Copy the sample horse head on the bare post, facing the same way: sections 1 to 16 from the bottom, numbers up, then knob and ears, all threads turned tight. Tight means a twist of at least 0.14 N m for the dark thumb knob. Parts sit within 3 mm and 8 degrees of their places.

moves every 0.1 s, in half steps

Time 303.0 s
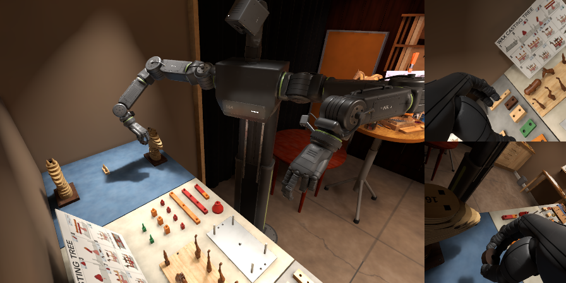C531 R404651514499600500593501463017t513525604i520554605m506554605r492536547l482535543e429563555 L549596354500600500580500560053t512493605i520428605m505428605r492467555l482467550e634555402

R508396610499602498500
R509432616499610498500e602438589
R507462608499604498500e599464577
R505484592499588498500e590496568
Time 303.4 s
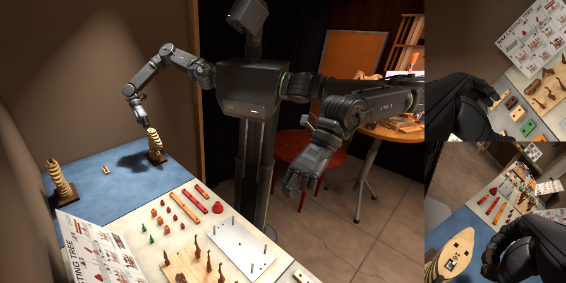C531 R405637531499600501558501418017t513525604i520554605m506554605r492536547l482535543e445552570 L549596354500600500580500560053t512493605i520428605m505428605r492467555l482467550e634555402

R504496566499562498500e570510551
R503500538497536499500
R503500516
hold
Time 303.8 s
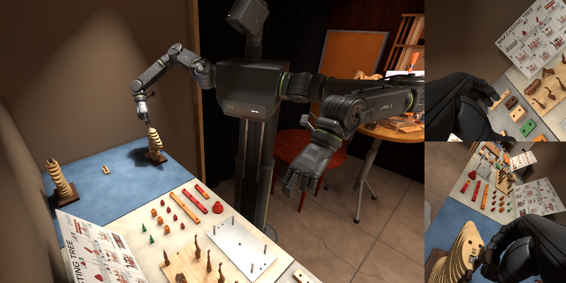C531 R405637540500600500533500406017t513525604i520554605m506554605r492536547l482535543e454553576 L549596354500600500580500560053t512493605i520428605m505428605r492467555l482467550e634555402

hold
hold
R513512501499500503500e513512510
R522526501498500505500e522522516
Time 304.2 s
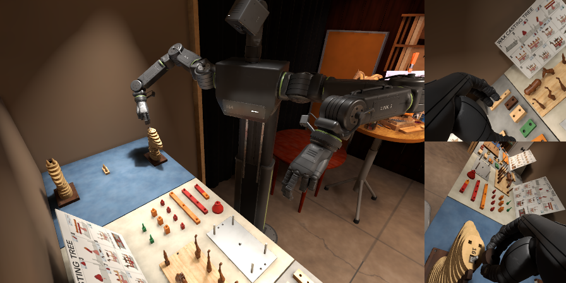C531 R405637540500600499533500406017t513525604i520554605m506554605r492536547l482535543e454553577 L549596354500600500580500560053t512493605i520428605m505428605r492467555l482467550e634555402

R521532504
R514528503498500505500
hold
R503508501
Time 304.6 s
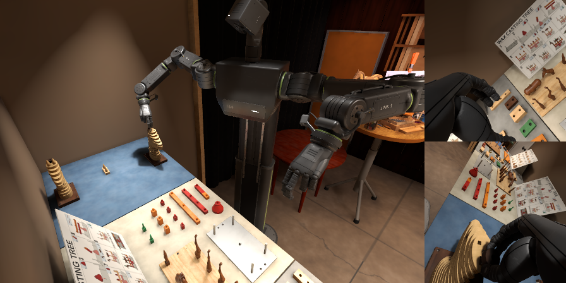C531 R408642540497600498533499406017t513525604i520554605m506554605r492536547l482535543e456557579 L549596354500600500580500560053t512493605i520428605m505428605r492467555l482467550e634555402

hold
hold
hold
R500502500
R500506500
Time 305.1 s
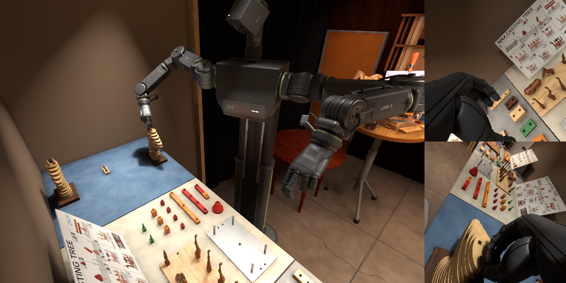C531 R408642540497600498533499405017t513524604i520554605m506554605r492536547l482535543e457557579 L549596354500600500580500560053t512493605i520428605m505428605r492467555l482467550e634555402

R500510500
R500514500
R500498500
hold
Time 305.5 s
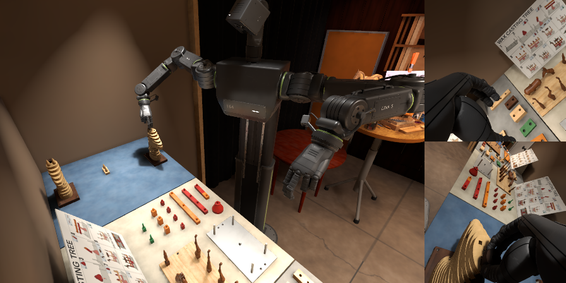C531 R408642540497600498533499405017t513524604i519553605m506554605r492536547l482535543e456557579 L549596354500600500580500560053t512493605i520428605m505428605r492467555l482467550e634555402

hold
hold
hold
hold
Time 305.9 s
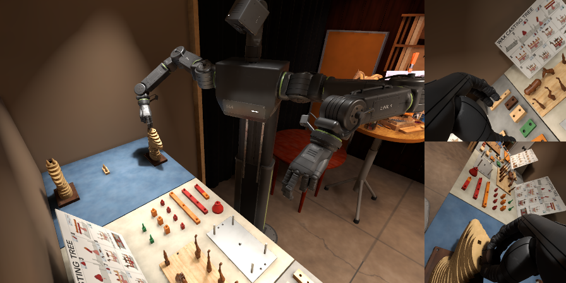C531 R407642540497600498533499406017t513524604i520553605m506554605r492536547l482535543e456557579 L549596354500600500580500560053t512493605i520428605m505428605r492467555l482467550e634555402

hold
R500500500
R500502500
hold
hold
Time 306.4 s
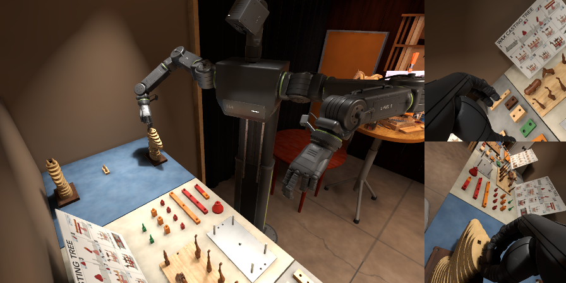C531 R407642540497600498533499406017t513524604i520553605m506554605r492536547l482535543e456557579 L549596354500600500580500560053t512493605i520428605m505428605r492467555l482467550e634555402

Rt500519493i500492498m499490496
hold
R501498502
hold
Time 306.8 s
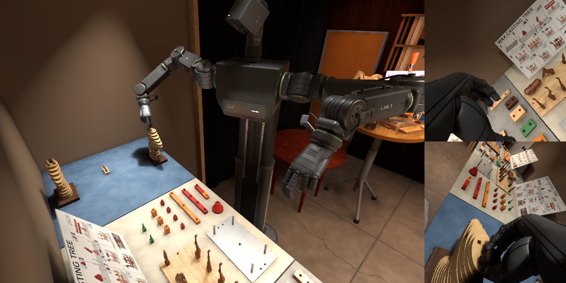C531 R407642540497600498533499406016t512524604i521553605m505554605r492536547l482535543e456557579 L549596354500600500580500560053t512493605i520428605m505428605r492467555l482467550e634555402

hold
R504496500
hold
R504496498
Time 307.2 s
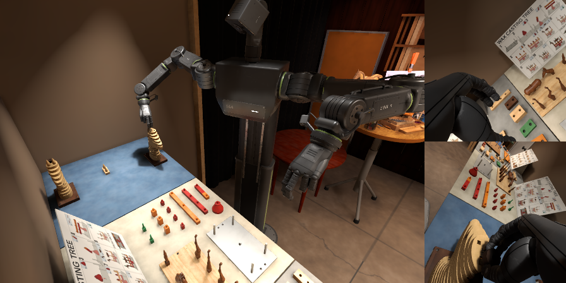C531 R408642540497600498533499406016t511525604i521553605m505554605r492536547l482535543e457557579 L549596354500600500580500560053t512493605i520428605m505428605r492467555l482467550e634555402

hold
R502500499t503518494i498493498
Rt502513497i498496499m500492497
R503502501
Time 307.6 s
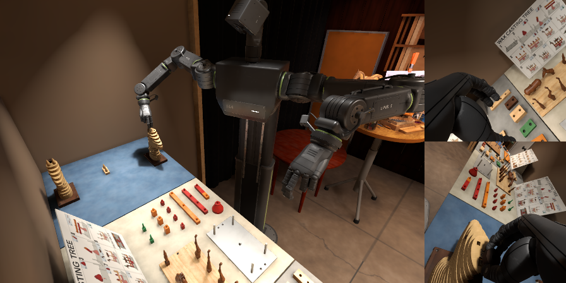C531 R408642539497600498533499406017t512525604i521553605m505554605r492536547l482535543e457557579 L549596354500600500580500560053t512493605i520428605m505428605r492467555l482467550e634555402

R503502501
R503502501t502514496i499495498
hold
R501502502
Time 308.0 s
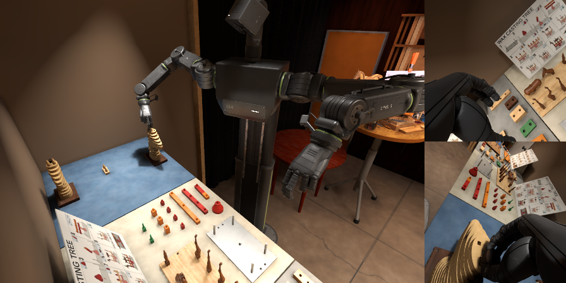C531 R408642539497600498533499406017t513524604i520554605m505554605r492536547l482535543e457557579 L549596354500600500580500560053t512493605i520428605m505428605r492467555l482467550e634555402

Rt501515495i499494498
Rm500491496
R503502501
R503502501t501516495i499493498
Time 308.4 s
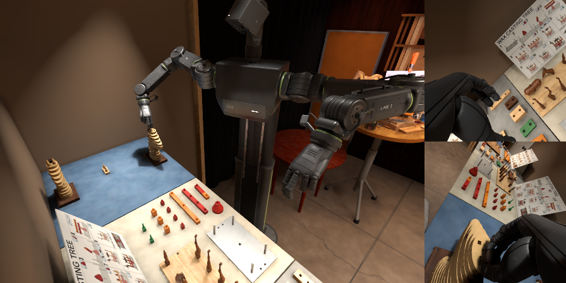C531 R407643539497600498533499406017t513524604i520554605m505554605r492536547l482535543e456557579 L549596354500600500580500560053t512493605i520428605m505428605r492467555l482467550e634555402

R503504501
Rt501517494
R503502501
R503502501i499493498m499490496
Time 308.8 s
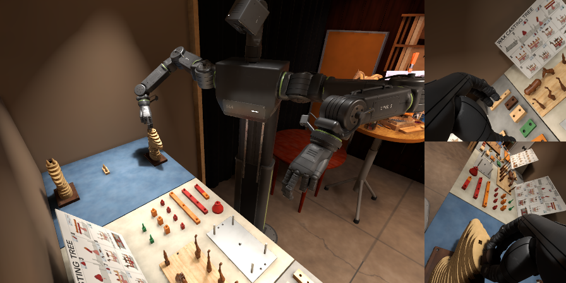C531 R408643539497600498533499405017t513525604i520554605m505554605r492536547l482535543e456558579 L549596354500600500580500560053t512493605i520428605m505428605r492467555l482467550e634555402

R503502501t501517494
R503504501t501518494i499492498
hold
R503502501
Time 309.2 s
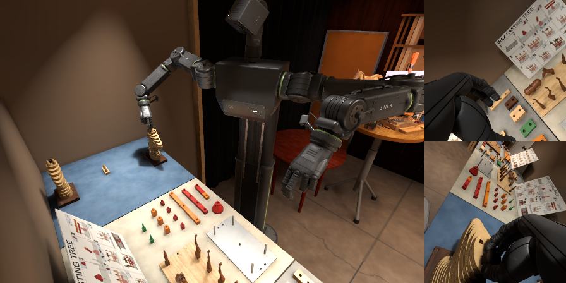C531 R408644539497600498533499405016t512525604i521553605m504554605r492536547l482535543e456558579 L549596354500600500580500560053t512493605i520428605m505428605r492467555l482467550e634555402

R503502501
R503502501
hold
R501504502
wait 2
R503502501499500498500
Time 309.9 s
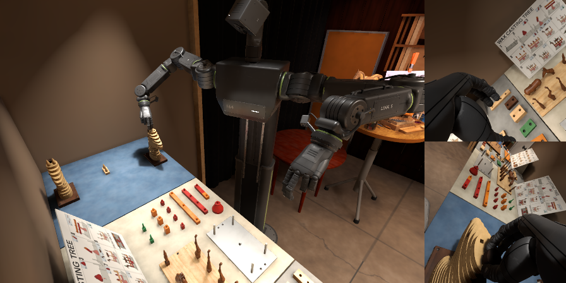C531 R408644539497600498533499405016t512525604i521553605m504554605r492536547l482535543e456558579 L549596354500600500580500560053t512493605i520428605m505428605r492467555l482467550e634555402

hold
hold
R501502502
R501500502
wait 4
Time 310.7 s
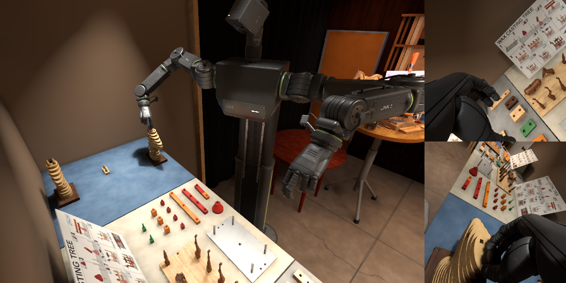C531 R408644539498600498533499405016t512525604i521553605m504554605r492536547l482535543e455558578 L549596354500600500580500560053t512493605i520428605m505428605r492467555l482467550e634555402

R499488503501500502500
R498478505
R492470506
R487464506i498491497m500488495
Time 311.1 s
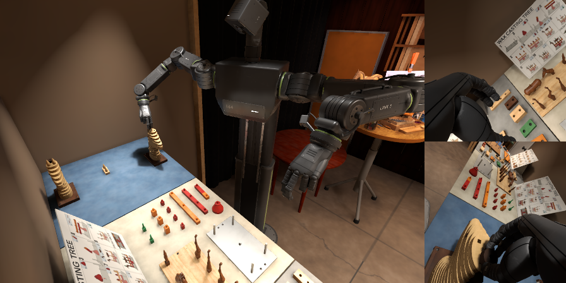C531 R407642540497600498533499406016t514527604i522556606m504555606r492536547l482535543e456558579 L549596354500600500580500560053t512493605i520428605m505428605r492467555l482467550e634555402

R489470505i497489496
R493482505t501510497i497490497m501492497
Rt501502500
Rt499487505i501505502m501507504r500498507l501498505
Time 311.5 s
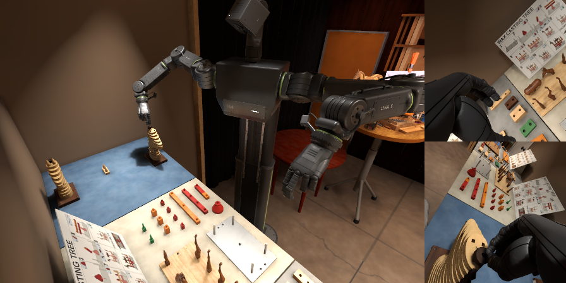C531 R405639540497600498533499405000t514539600i519547604m505545602r492536547l482535543e456557579 L549596354500600500580500560053t512493605i520428605m505428605r492467555l482467550e634555402

hold
hold
R506500498502462499500
R507500497502422499500t500492500i500506500m500506500r500500502l500500501
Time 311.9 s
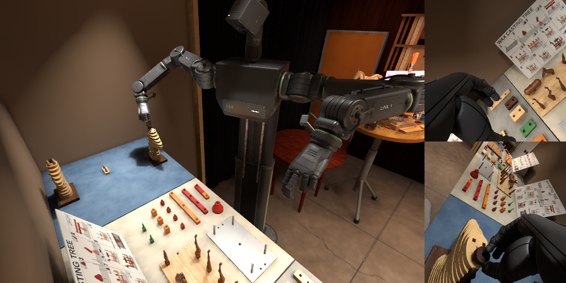C531 R406639540497600498541500409012t513527604i520552605m505552606r492534553l482533548e456557578 L549596354500600500580500560053t512493605i520428605m505428605r492467555l482467550e634555402

R507500497504390498500t500490500i500509500m500509500l500500501e425502452
R505502496503380497500r500500502l500500501e416482436
R507502495505376496500m500505500l500500501e412462422
R509504492505382496500l500500501e419458419
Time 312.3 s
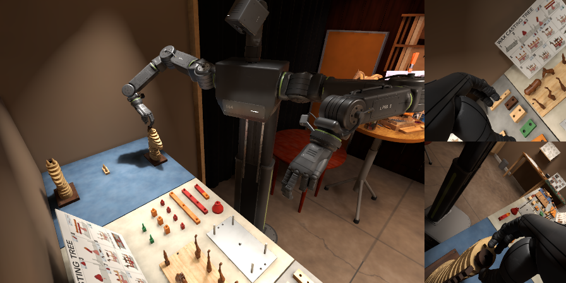C531 R406639540499600499588501453030t512518604i520561605m505561606r492534555l482533549e444555570 L549596354500600500580500560053t512493605i520428605m505428605r492467555l482467550e634555402

R510506493503414497500e442466436
R509508496501452497500e465480459
R506512499
R503518503
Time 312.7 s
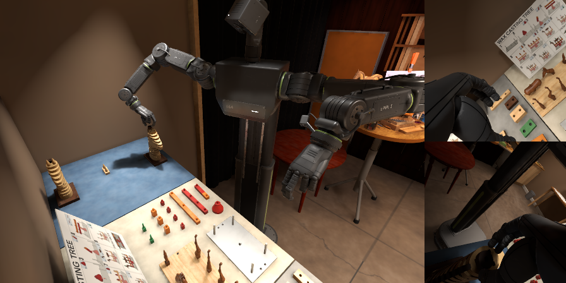C531 R407641539500600500598500481031t512518604i520561605m506561606r492534556l482533550e436551561 L549596354500600500580500560053t512493605i520428605m505428605r492467555l482467550e634555402

R502520504
R501518502501500502500t500503500i500498500m500497500
Rt500505500i500496500m500494500
Ri500496500
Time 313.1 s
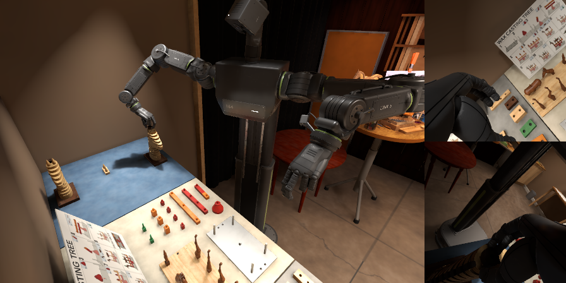C531 R407644539500600500598500481024t512521604i520558605m506557606r492534556l482533550e435552560 L549596354500600500580500560053t512493605i520428605m505428605r492467555l482467550e634554402

Rt500504500i500496500m500494500
Rt500504500i500496500m500495500
Ri500495500
Rt500501500i500499500m500498499
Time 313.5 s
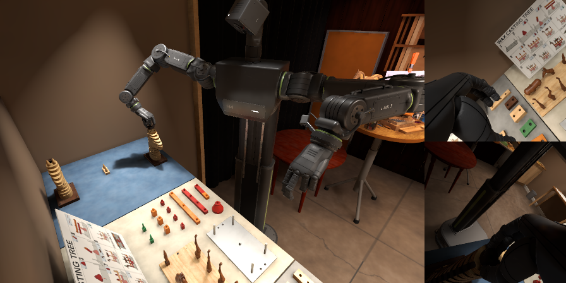C531 R407643539500600500598500481019t512523605i520555606m506554606r492534556l482533550e435552560 L549596354500600500580500560053t512493605i520428605m505428605r492467555l482467550e634554402

Rt501506498i499498499m500496498r500500499
Rt501511497i499496498m499494497r500500497l500500498
R502500504500526500500t501513496i499494498m499493497
R502500504500570500500l501500498
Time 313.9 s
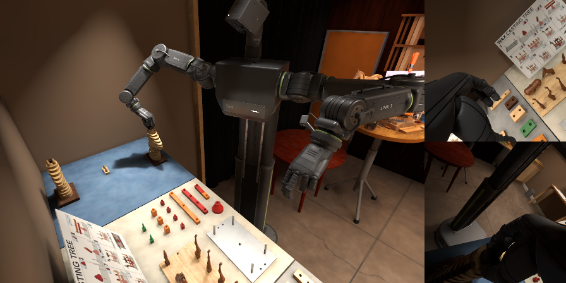C531 R407644539500600500597500475017t513525604i520555605m505553605r492534553l482533548e435552561 L549596354500600500580500560053t512493605i520428605m505428605r492467555l482467550e634554402

R502498506500612500500i499494499r500500498l501501498
R502498506500638500500t501512497r500500498e558488553
R503498507500648500500r500500498l500500498e586506578
R504498505498650501500e616524596
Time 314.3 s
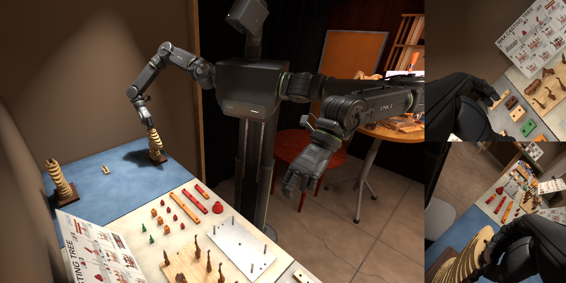C531 R407644539500600502555502416016t513525604i519556605m505553605r492534551l482534546e443550568 L549596354500600500580500560053t512493605i520428605m505428605r492467555l482467550e634555402

R506500504498652501500i500493498r500500498l500500498e636536598
R508500503496652500500e636532583
R507500501496652500500
R507500501496652502500i499493498m500492497r500501498l500501499e576460524
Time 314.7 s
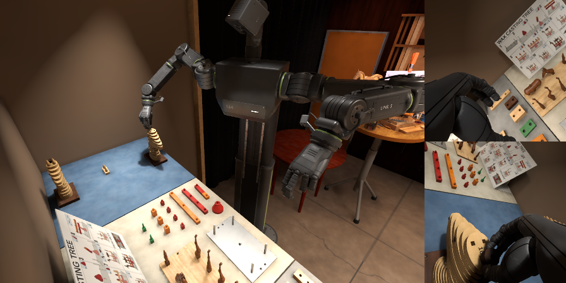C531 R407644539501600501473501404016t511525604i520555605m505554605r492534549l482534544e462554581 L549596354500600500580500560053t512493605i520428605m505428605r492467555l482467550e634555402

R507498501498650501500
R506496499499644503500e462388447
R506498498499624503500t502507498i499496499m500495498
R506498498497582503500t500501500i500499500m500499500r500500501
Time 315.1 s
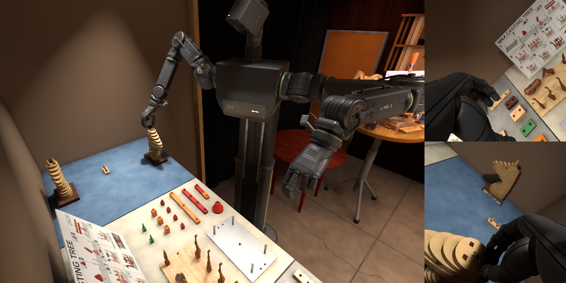C531 R407644539501600501414501449017t511524604i520555605m505554605r492535548l482535544e461539576 L549596354500600500580500560053t512493605i520428605m505428605r492467555l482467550e634555402

R506498498496528502500t499499500i500501500m500501500
R504498498498464501500t500499500i500502500m500502500
R503498503500416500500t501499500i500503500m500502500
R502500506500382500500t502498500i500503500m500502500e607658591
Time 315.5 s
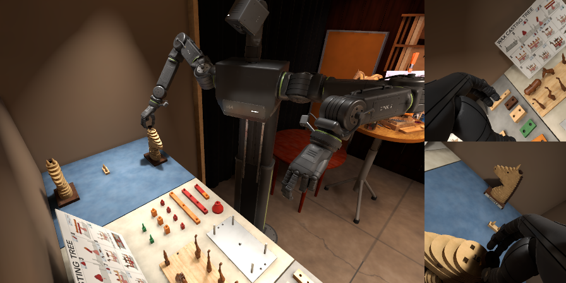C531 R407643539500600500425500434023t510521605i520557605m505556606r492534549l482535544e463540577 L549596354500600500580500560053t512493605i520428605m505428605r492467555l482467550e634555402

R502502510502366499500m500503500
R500502504500354500500
R498500501498350501500e455600491
R497498497497348499500
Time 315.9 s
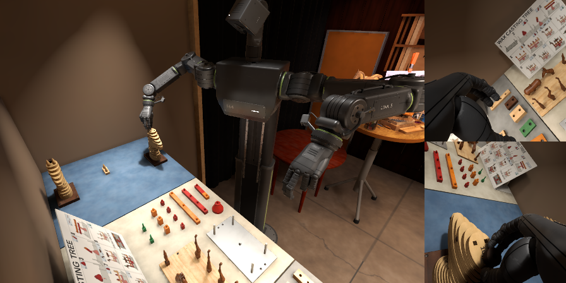C531 R408644540500600501494501400026t511521604i520559605m505559606r492534549l482535544e469565585 L549596354500600500580500560053t512493605i520428605m505428605r492467555l482467550e634555402

R497496497499348498500l500499501e388514452
R497494497499348498500e370466430
R497494499500350500500r500500502e362434413
R500498496499352498500t501499500r500499504l500500501e374430404
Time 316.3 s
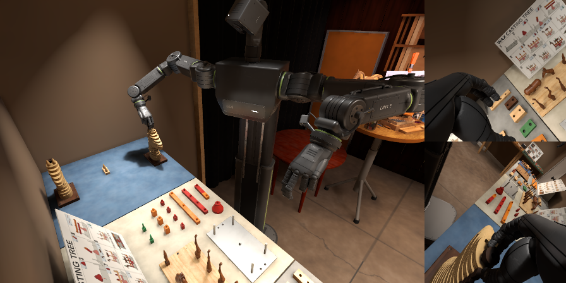C531 R407643540499600500571501429026t511521604i520560605m505559606r492534550l482534545e451563576 L549596354500600500580500560053t512493605i520428605m505428605r492467555l482467550e634555402

R504502494501356497500t502502500r500499506l501499506e393440404
R504504494500390496500t502505500m501499499e425458423
Rt501505500
R504502500499474498500t500504500l500500501
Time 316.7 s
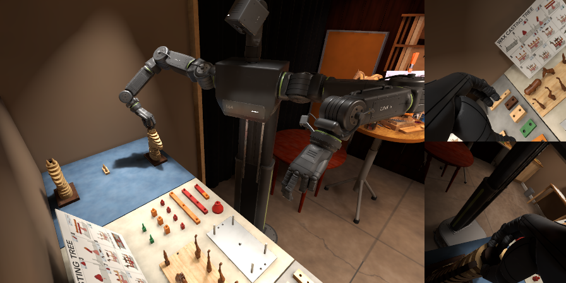C531 R407644539500600500598500479022t513524604i520559605m506558605r492533555l483533550e437555563 L549596354500600500580500560053t512493605i520428605m505428605r492467555l482467550e634555402

Rt500500499i500499500m500499500
Rt500504499i499497500m500497500r500500499l500500499
Rt501509497i499495499m500495499r500500498l500500498
Rt501510498i499495499r500500497
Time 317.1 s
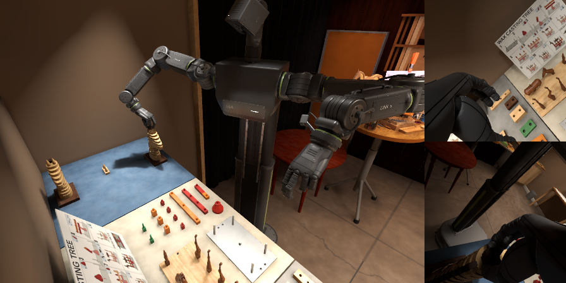C531 R407644539500600500598500481019t512525604i520557605m506556605r492533554l482533549e436555562 L549596354500600500580500560053t512493605i520428605m505428605r492467555l482467550e634555402

Rt501507498i500497499l501500498
Rt501508498i500497499r500500498l501500498
R504498500r500500498
Rm499496499r500500498l500500498
R504496500
Rr500500498l500500498
hold
